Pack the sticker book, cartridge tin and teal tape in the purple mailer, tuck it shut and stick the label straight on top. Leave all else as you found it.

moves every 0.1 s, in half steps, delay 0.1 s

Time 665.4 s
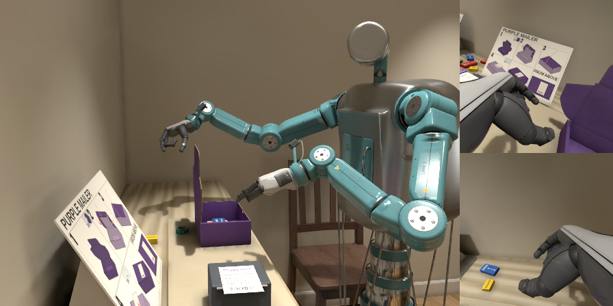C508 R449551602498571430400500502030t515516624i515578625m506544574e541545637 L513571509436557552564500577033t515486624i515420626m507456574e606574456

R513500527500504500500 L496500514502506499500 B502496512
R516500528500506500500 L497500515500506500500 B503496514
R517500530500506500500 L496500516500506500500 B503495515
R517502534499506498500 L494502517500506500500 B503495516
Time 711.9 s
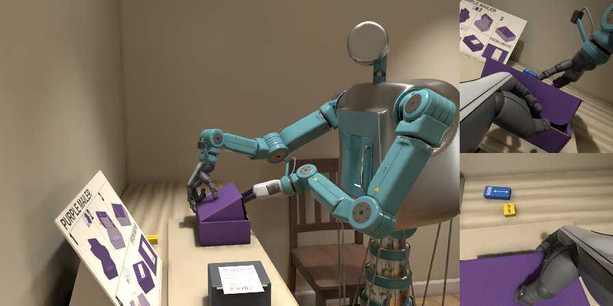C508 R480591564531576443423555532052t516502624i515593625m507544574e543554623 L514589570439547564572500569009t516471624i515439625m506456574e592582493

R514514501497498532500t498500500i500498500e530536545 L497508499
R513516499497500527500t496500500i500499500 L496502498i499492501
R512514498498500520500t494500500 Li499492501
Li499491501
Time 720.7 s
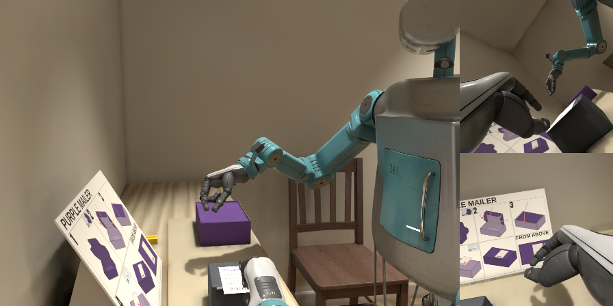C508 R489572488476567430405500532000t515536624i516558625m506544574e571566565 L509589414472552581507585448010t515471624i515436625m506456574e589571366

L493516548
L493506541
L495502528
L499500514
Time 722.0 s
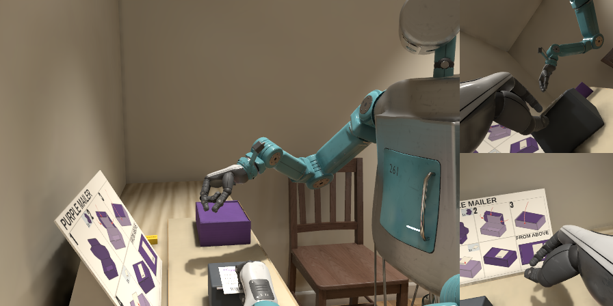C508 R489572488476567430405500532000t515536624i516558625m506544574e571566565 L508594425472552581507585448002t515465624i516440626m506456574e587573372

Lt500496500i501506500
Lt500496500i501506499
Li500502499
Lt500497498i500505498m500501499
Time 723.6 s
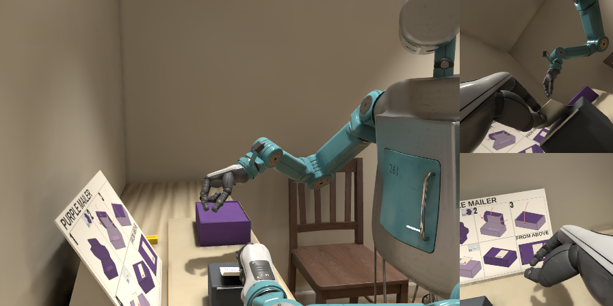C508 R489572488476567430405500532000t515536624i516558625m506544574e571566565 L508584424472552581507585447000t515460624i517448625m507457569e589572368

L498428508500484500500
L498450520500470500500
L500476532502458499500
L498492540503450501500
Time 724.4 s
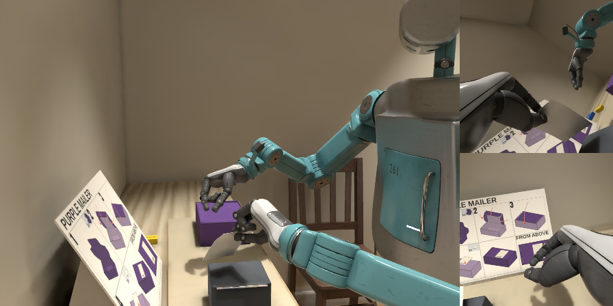C508 R489572488476567430405500532000t515536624i516558625m506544574e571565565 L505569436436552557532585458000t515460624i517448625m507457569e603574361

L495508512499472498500e455440457
L495508512499472498500e465472490
L496502521499470498500t501496499i500503499m500499499
L494500533498460501500
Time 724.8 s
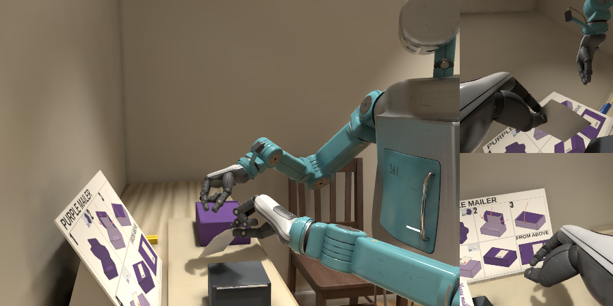C508 R489572488476567430405500532000t515536624i516558625m506544574e571566565 L504569440425552541541585467000t515460624i517448625m507457569e592563353

L491500544498450501500
L491502549499444498500
L491500549499444498500e470554621
L490500547500444500500e472542633
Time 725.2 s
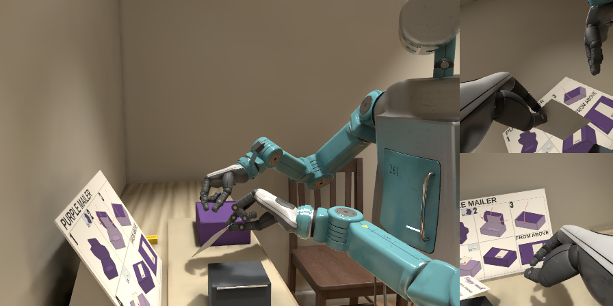C508 R489572488476567430405500532000t515536624i516558625m506544574e571566565 L502570447416552514550585482000t515460624i516448626m506456568e587570366

L489498545500444500500e470526637
L489498545500446500500e474514639
L491496540500452500500e480502627
L494498529500464500500e484492592
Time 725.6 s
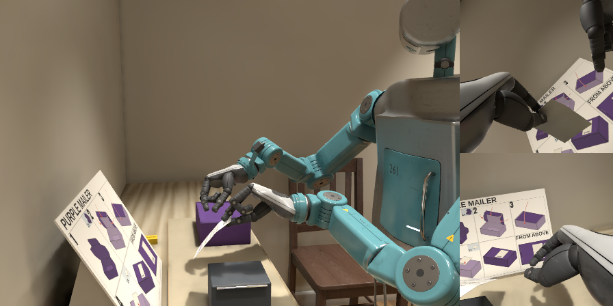C508 R489573488476567430405500532000t515536624i516558625m506544574e571566565 L500569455417552481553585502000t515460624i516448626m507456568e581576394

L497498518500478500500e487488554
hold
hold
hold
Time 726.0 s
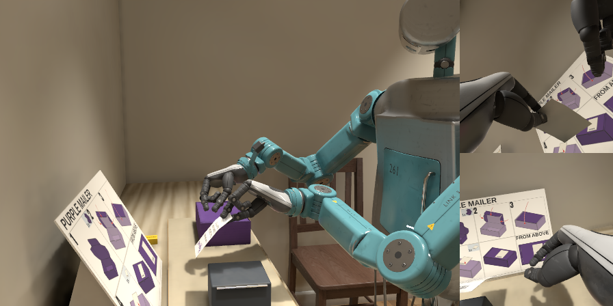C508 R489572488476567430405500532000t515536624i516558625m506544574e571565565 L500569458420552470552585509000t515460624i516448626m506456568e579575407

hold
B500498500
B499492500
B498484499
B496474499
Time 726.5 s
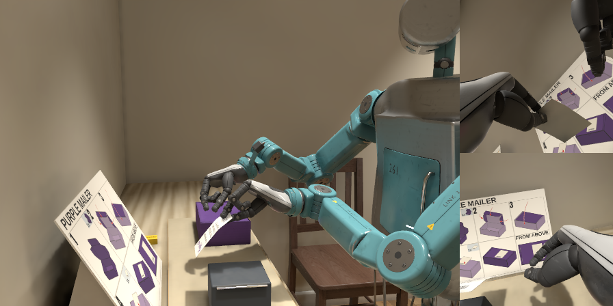C508 R489572488476567430405500532000t515536624i516558625m506544574e571565566 L500569459420552470552585509000t515460624i516448626m506456568e579575408

B495464499
B494456499
B494449498
B493443497
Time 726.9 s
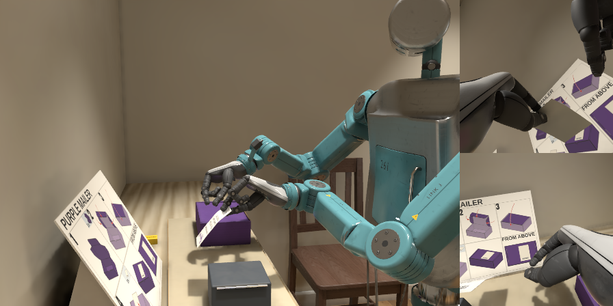C508 R489572507476567430405500532000t515536624i516558625m506544574e571565587 L499569477420552470552585509000t515460624i516448626m506456568e578575429

B492438497
B491435498
B491433498
B491433498
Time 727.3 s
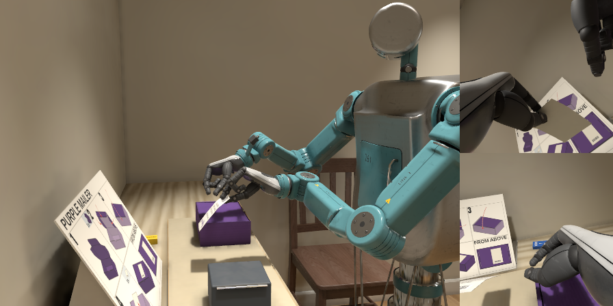C508 R488572532476567430406500533000t515536624i516558625m506544574e571565608 L499569502420552471552585509000t515460624i516448626m506456568e577575450

B492434497
B492436497
B492440498
B493445498
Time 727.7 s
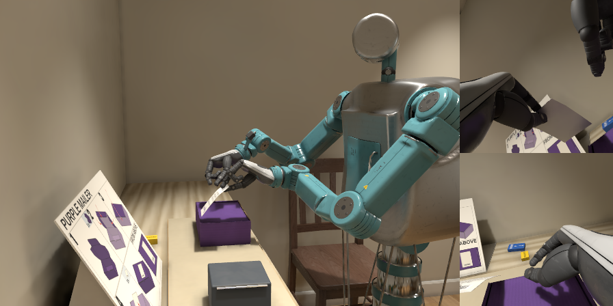C508 R488572566475567430406500534000t515536624i516558625m506544574e571565645 L498569536420552471552585508000t515460624i516448626m506456568e576575487

B494451498
B494458499
B495467499
B497476499
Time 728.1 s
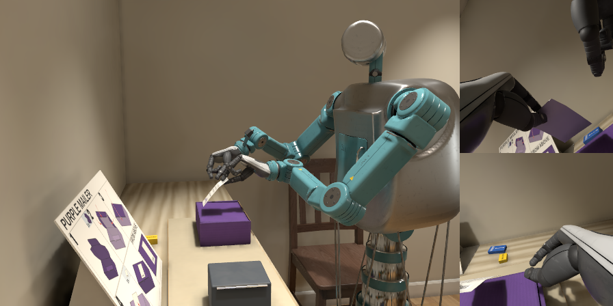C508 R488573586475567430406500534000t515536624i516558625m506544574e571565660 L498569556420552472553585508000t515460624i516448626m506456568e575575503

B498485499
hold
hold
hold
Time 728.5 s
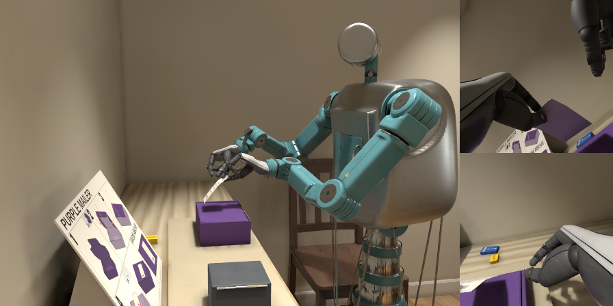C508 R488573593475567430406500534000t515536624i516558625m506544574e572565668 L498569564420552472553585508000t515460624i516448626m506456568e575575510

hold
hold
hold
hold
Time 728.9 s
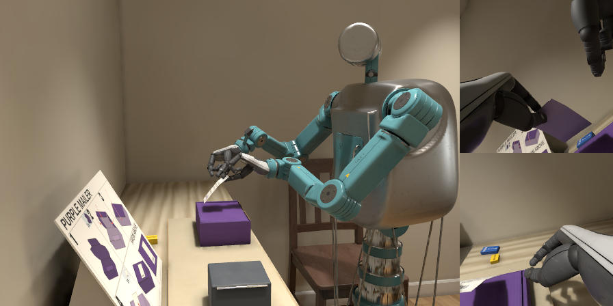C508 R488572593475567430406500534000t515536624i516558625m506544574e572565668 L498569563420552472553585508000t515460624i516448626m506456568e575575510

R497508486498494501500t500496500i499503500 L500514500e494496497
R490516471496486500500 L503528501500498500500e488492495
R486526455496478500500t500497500 L503538501e488490495
R484532447496474500500 L504542500e492492498
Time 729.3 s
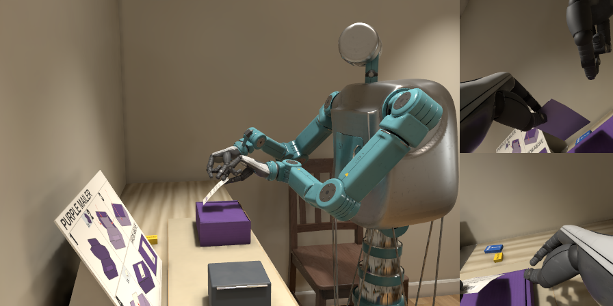C508 R487574590478566428405500530003t515534624i516560625m506544574e571566666 L498572563420552472552585508000t515460624i516448626m506456568e574574509

R482532441494472501500 L512542500501498502500
R482532441492474502500 L517536502
R488534442494478501500 L521534504499500505500
R493536444497484502500 L521534504497500511500
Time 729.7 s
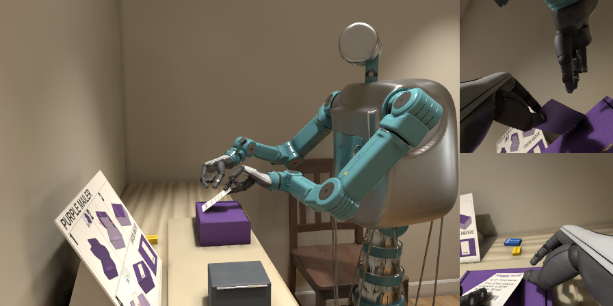C508 R484581578492563423401500511004t515533624i516560625m506544574e565566661 L500580563419552471551585509000t515460624i516448626m506456568e575574509

R501534444498492501500 L518534503499500514500
R506532450 L515534503499500514500
R507528459 L513530502497500511500
R505522469 L508522502498500508500
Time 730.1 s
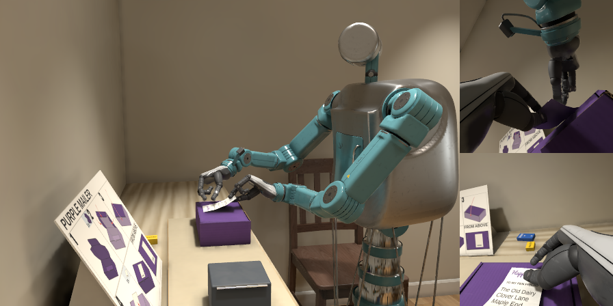C508 R484588565498561421400500503004t515533624i516560625m506544574e563570651 L504588564414542470542590508000t515460624i516448626m506456568e579577512

R504512484 L503512501
R501504495
L500500500
hold
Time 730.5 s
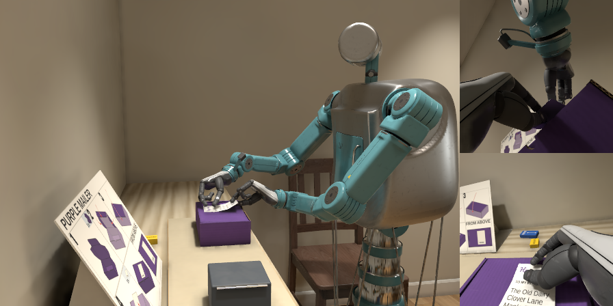C508 R485591562497561421400500503004t515533624i516560625m506544574e563572649 L505590564413540470540592507000t515460624i516448626m506456568e579577512

Lt501497499i500502499
R500508500 Lt500499500i500501500
R500514500 Lt500501500i500499500
R500516500 Lt500502500i500499500
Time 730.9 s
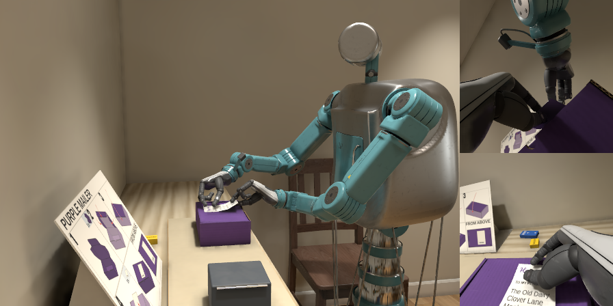C508 R484591562497561421400500504004t515533624i516560625m506544574e563572649 L505590564413540470540591507000t515460624i516447626m506456568e579577512

R500512500 Lt500503500i500498500
R500510500 L500498500t500502500i499495500
Ri500501501 Lt500505500i498489500m500500501
Rt499500500i500502501 L497496499t500507500i498486501m500500503
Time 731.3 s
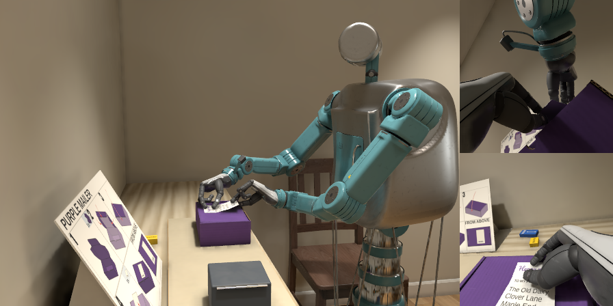C508 R484593562497561421400500504004t516532624i516560625m506544574e563572649 L505590564413540470540591507000t515463624i517449625m506456568e579577512

L498494501t500507500i499490500m500501505
Ri499503501 L500496500t500506499i500497499
Rt498500500i499504501 Li500501499m500500502
Lm500500502
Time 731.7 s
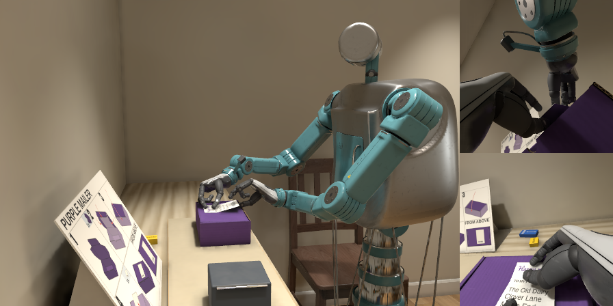C508 R484593562497561421400499504004t516532624i516559625m506544574e563572649 L505589564413540470540591507009t515471624i515437626m507457572e579577512

Ri499505501
Ri498505501 Lt499501500
Rt497501500 Lt499500501
Ri498505501 L508502502
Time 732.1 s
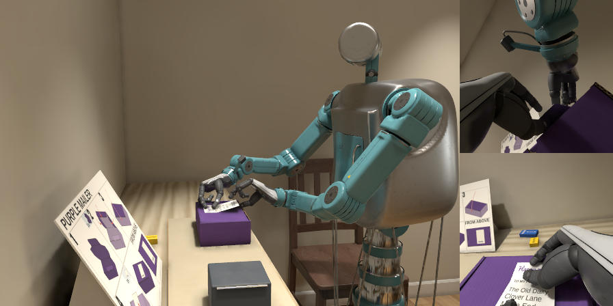C508 R484593562497561421400500504004t516532624i516559625m506544574e563572649 L505589564413540470540591507008t516471623i515439625m507457574e579577512

Ri498506501 L515500503
L525498504
L538494506500502500500t498499500
L546488497501506497500
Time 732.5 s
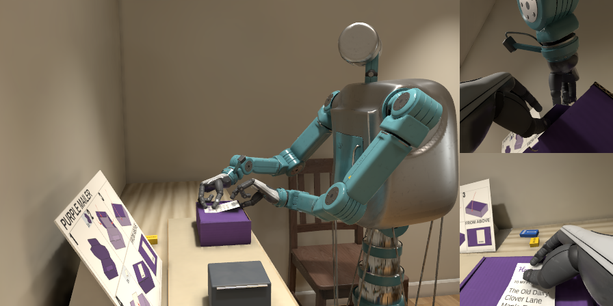C508 R484593562497561421400500503004t516532625i516560625m506544574e563572649 L507589564414540470540591507008t516471625i515439625m507457574e580578512

Rt497501499i498506501 L543482478500512496500t498498499
L528476447498520492500t499498499
L509472423497530490500t500498500
L503470413499534489500t501498500e499466349
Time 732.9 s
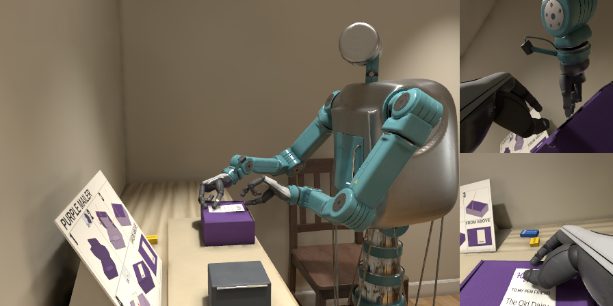C508 R485593562497561421400500503004t516533624i515561625m506544574e563572649 L515586559413543477543590503007t514469624i515439625m507457574e582579499

Rt496500500 L502468411499534489500e502450349
L503468413499534489500e512434355
L503468413499534489500e526420361
L502468411499534489500e537408368
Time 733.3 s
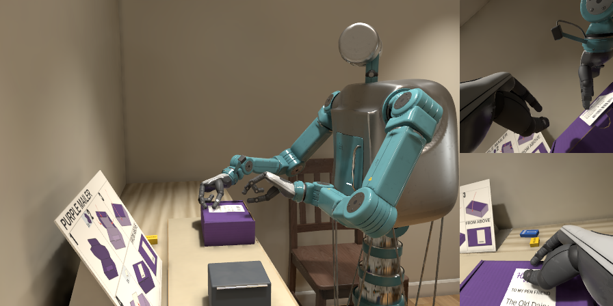C508 R484593562497561421400500503005t516533624i515561625m506544574e563572649 L515579542413550499550586490005t515468624i515439625m507457574e583570467

L503470413497532490500e548402383
L503476429497526490500
L502484451498520492500
L500492475
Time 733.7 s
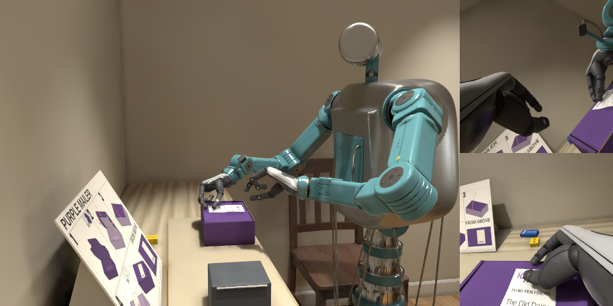C508 R484593562497561421400500503005t515533624i515561626m506544574e563572649 L517573525419556517552582476005t515468624i515439625m507457574e592550443

L497498490
hold
L497500499500500500500
Rt496500499
hold
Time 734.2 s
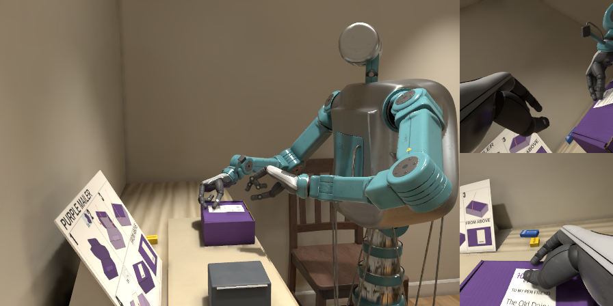C508 R484593562497561421400500503005t515533624i515562626m506544574e563572649 L517572522421558520552581473005t515468624i515439625m507457574e594546440

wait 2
L497502499
Rt496500500i499504500 L496502500
L496502500
hold
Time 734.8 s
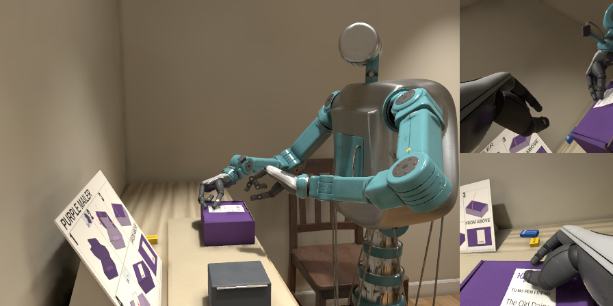C508 R484593562497561421400500503005t515533624i515562625m506544574e563572649 L516572522421558520552581473005t515468624i515439625m507457574e594546440

hold
Rt496500501
R498504501i499502501
R500490500
R515484503i499500501
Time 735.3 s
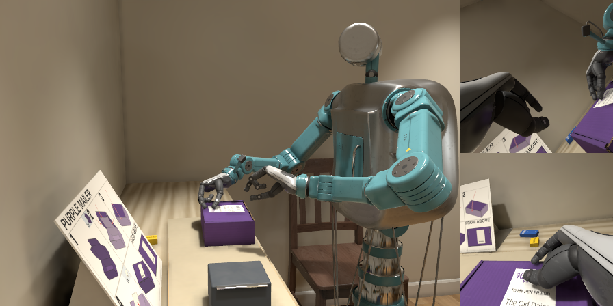C508 R484592562498561421400500503006t513533625i515564626m506544574e563572649 L516572522421558520552581473005t515468624i515439625m507457574e594546440

R541486507500502500500t499500500i500498500
R559496510t502500499i500497499
R561498509500502500500t503500499
R545504506500502500500t503500500e532510519
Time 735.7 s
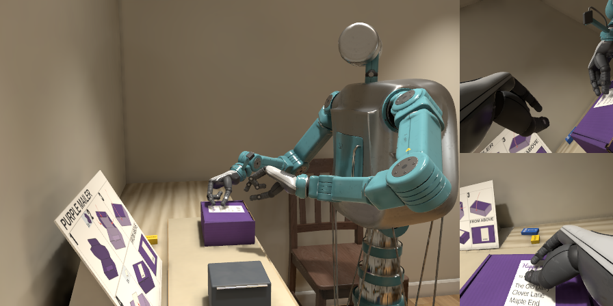C508 R493590563497562421400500505005t513533624i515562626m506544574e568574651 L516572522421558520552581473005t515468624i515439625m507457574e594546440

R522512501i500499500
R506520499
R500520500
R500514500
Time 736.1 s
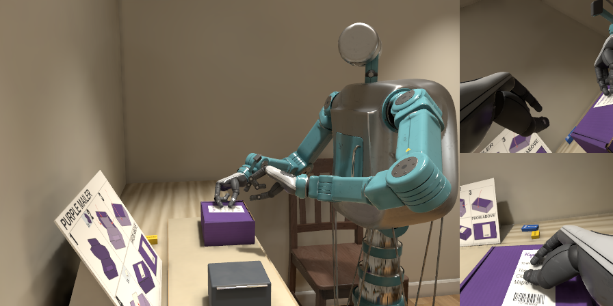C508 R498593563496561421400500505005t515533625i515561625m506544574e573576653 L516572522421558520552581473005t515468624i515439625m507457574e594546440

hold
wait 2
R502502499
R502492499t499500499i500501500
R520484502i499501500
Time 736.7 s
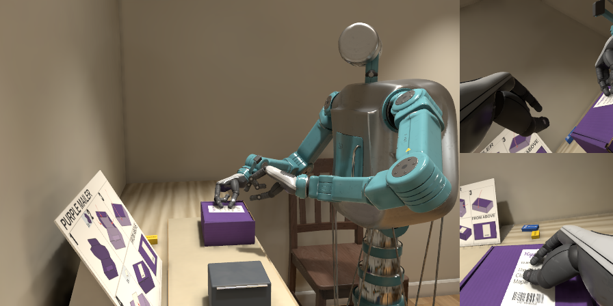C508 R498593564496561421400500505004t516533625i516561625m506544574e573576653 L516572522421558520552581473005t515468624i515439625m507457574e594546440

R552484507
R561496509
R535510505
R509518500t500500501
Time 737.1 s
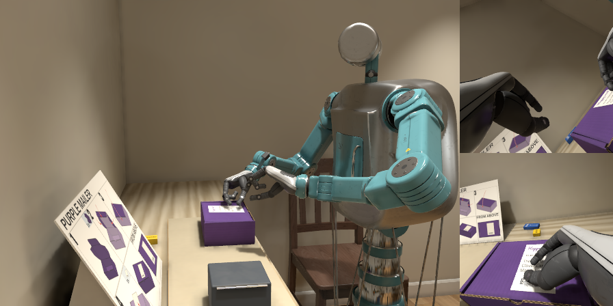C508 R507591565496562421400500506005t515533624i515561625m506544574e580577656 L516572522421558520552581473005t515468624i515439625m507457574e594546440

R499520498
R500514500
hold
hold
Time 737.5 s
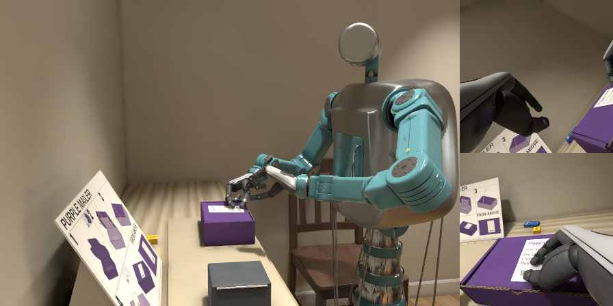C508 R507593565496561421400500505005t515533625i515561625m506544574e580578656 L516572522421558520552581473005t515468624i515439625m507457574e594546440

hold
R500502500
R500492500t499500499
R500478500
R500468500
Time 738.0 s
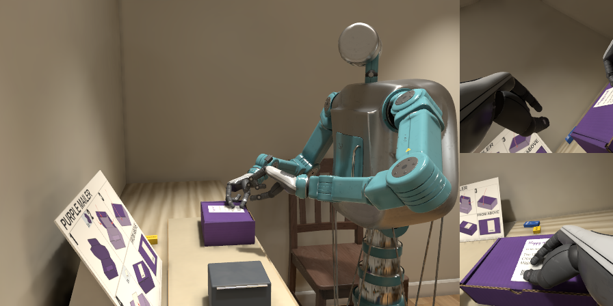C508 R507592565496562421400500505005t515533624i515561625m506544574e580578656 L516572522421558520552581473005t515468624i515439625m507457574e594546440

R500474500
R500486500t500500501
hold
hold
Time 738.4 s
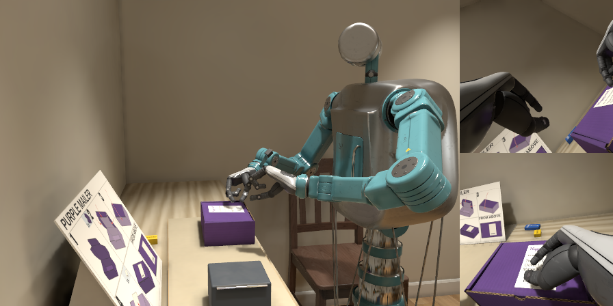C508 R507588565496562421400500505005t515533624i515561625m506544574e579577656 L516572522421558520552581473005t515468624i515439625m507457574e594546440

hold
R499490505500502500500t501494500i500505500 L501498497t500506500i500494500
R496476516500506500500t501489500i500511500 L501498495t500512500i500488500
R489464541500510500500t500484500i500515500e497482527 L500494493t500517500i500484500
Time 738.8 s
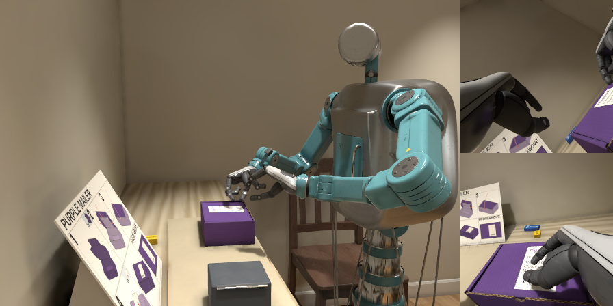C508 R507585566494561421400500507012t515528625i515566625m506544574e578577657 L516572521421558520552581473013t515472624i515434625m507457574e595546439

R484458564500514500500t500482500i500518500e501472546 L502492492t500518500i500482500
R479458584500516500500t500486500i500513500 L501490490t500513500
R476462595500516500500 L502490487
R474466596500514500500 L502492487
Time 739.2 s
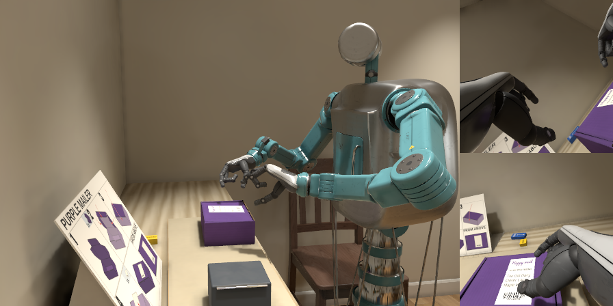C508 R503578580487561422401500517037t515511625i515583625m506544574e579572665 L516570519421558520552581473037t515489624i515417625m507457574e596545438

R476468587500514500500 L501492490
R482476565500510500500 L500494493
R489484541500506500500 L500496496
R495494519500504500500
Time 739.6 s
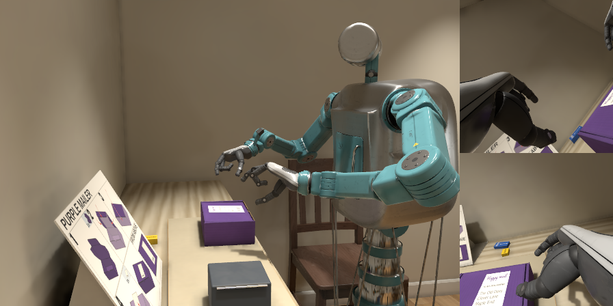C508 R499572597480561424403500525039t515509625i515584625m506544574e582563676 L517569518421558520552581473040t515491624i515416625m507457574e597543437

hold
hold
hold
hold
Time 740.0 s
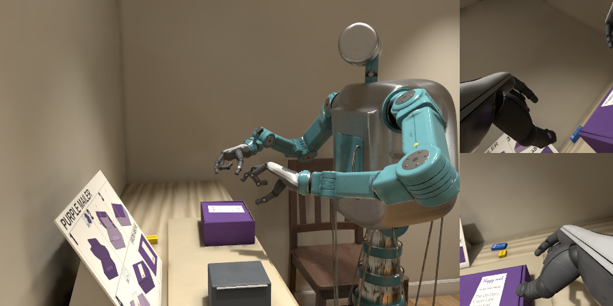C508 R498571598479561424404500526039t515509625i515584625m506544574e583562677 L517569517421558520552581473040t515491624i515416625m507457574e598543437

hold
L502500499
hold
hold
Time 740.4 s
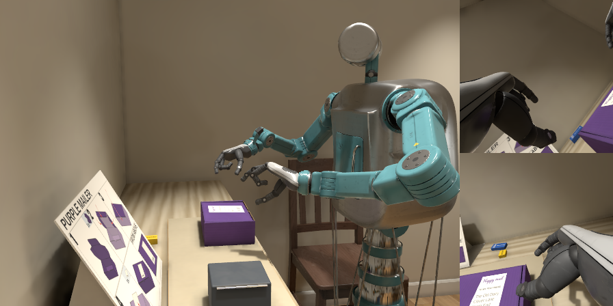C508 R498571598479561424404500526039t515509625i515584625m506544574e583562677 L517569517421558520552581473040t515491624i515416625m507457574e598543437

L501500502
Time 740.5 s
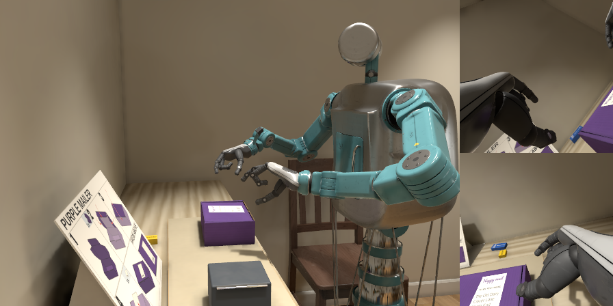C508 R498571598479561424404500526039t515509625i515584625m506544574e583562677 L517568517421558520552581473040t515491624i515416625m507457574e598542437

hold
hold
hold
hold
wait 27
done
